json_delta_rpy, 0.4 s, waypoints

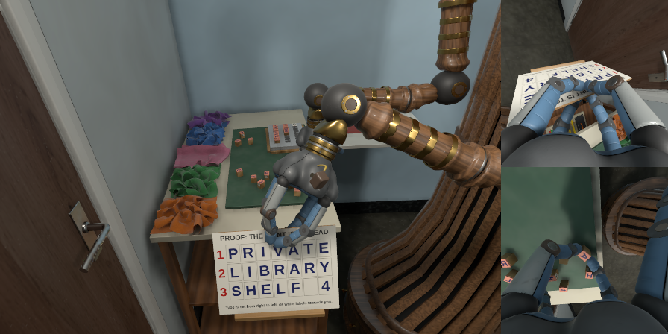R 449 -121 823, 0 0 -100, -64 77 -1, 21, tips 0 -21 179, 146 0 158, 0 20 179, -143 0 160. L 588 403 1028, 48 43 -76, 58 49 65, 4, tips 0 12 175, 11 0 175, 0 -12 176, -11 -1 176. Base. Camera 575 835 1484, 9 -83 -55, -100 -6 -8

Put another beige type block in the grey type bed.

{"right": {"position": {"x": 0.6, "y": -0.2, "z": 1.8}, "grip": 0.08, "thumb": {"thumb_x": 0.0, "thumb_y": 1.9, "thumb_z": -0.7}, "index": {"index_x": -3.0, "index_y": 0.0, "index_z": 2.0}, "middle": {"middle_x": 0.0, "middle_y": -3.7, "middle_z": -1.3}, "ring": {"ring_x": 0.1, "ring_y": 0.0, "ring_z": -0.9}}, "left": {"position": {"x": -0.3, "y": 0.0, "z": 0.6}, "rotation": {"roll": 0.2, "pitch": 0.0, "yaw": 0.0}, "grip": 0.00, "thumb": {"thumb_x": -5.0, "thumb_y": -20.9, "thumb_z": -15.0}, "index": {"index_x": -35.0, "index_y": -18.9, "index_z": -31.0}, "middle": {"middle_x": 17.0, "middle_y": 38.0, "middle_z": -34.0}, "ring": {"ring_x": 34.0, "ring_y": 15.1, "ring_z": -29.0}}, "base": {"forward": 0.1, "left": -0.2, "turn_left": 0.0}}
